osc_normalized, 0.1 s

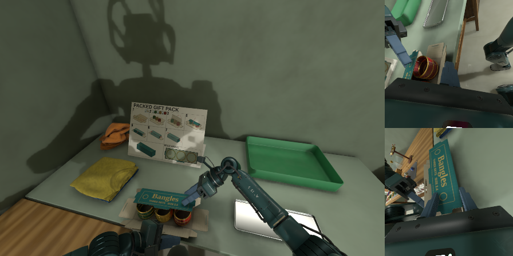R 427 -11 60, -16 80 -58, 84 -20 -50, 50. L 298 31 40, 24 -76 -61, -78 23 -58, 0. Base. Head -5 34. Camera 117 -7 598, 82 -7 -57, -8 -100 0

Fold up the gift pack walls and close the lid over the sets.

[-0.019, 0.005, -0.003, 0.017, -0.029, -0.007, 0.10, 0.000, 0.000, 0.000, 0.000, 0.000, 0.000, 1.00, 0.000, 0.000, 0.000, 0.000, 0.000]
